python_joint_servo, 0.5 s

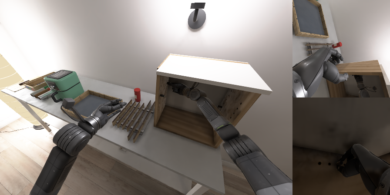R joints 53 25 -36 60 72 -27 81, 735 -167 249, 47 88 1, 80 -42 -42, 0, tips 15 37 123, 16 58 125, 7 45 63, -10 43 56, -22 41 51. L joints 14 27 -15 141 17 -67 130, 444 110 321, 57 -82 0, -74 -52 42, 44, tips 15 -17 124, 21 -76 126, 4 -76 125, -13 -77 122, -28 -79 109. Torso joints 374. Base. Head 0 38. Camera 77 -6 641, 79 0 -62, 0 -100 0
right.servo_j([0.921, 0.438, -0.628, 1.053, 1.259, -0.468, 1.410])
right.gripper.move(0.000)
right.move_thumb(0.015, 0.037, 0.123)
right.move_index(0.016, 0.058, 0.125)
right.move_middle(0.007, 0.045, 0.063)
right.move_ring(-0.010, 0.043, 0.056)
right.move_little(-0.022, 0.041, 0.051)
left.servo_j([0.240, 0.465, -0.270, 2.462, 0.301, -1.176, 2.272])
left.gripper.move(0.044)
left.move_thumb(0.015, -0.017, 0.124)
left.move_index(0.021, -0.076, 0.126)
left.move_middle(0.004, -0.076, 0.125)
left.move_ring(-0.013, -0.077, 0.122)
left.move_little(-0.028, -0.079, 0.109)
torso.move(0.374)
base.move(0.000, 0.000, 0.000)
head.move(0.000, 0.664)

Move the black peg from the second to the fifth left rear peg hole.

right.servo_j([0.890, 0.488, -0.599, 1.096, 1.327, -0.493, 1.358])
right.gripper.move(0.006)
right.move_thumb(0.015, 0.032, 0.123)
right.move_index(0.015, 0.062, 0.125)
right.move_ring(-0.010, 0.043, 0.055)
right.move_little(-0.021, 0.041, 0.051)
left.servo_j([0.244, 0.459, -0.278, 2.464, 0.292, -1.184, 2.273])
left.move_middle(0.004, -0.076, 0.126)
base.move(0.000, 0.000, 0.003)
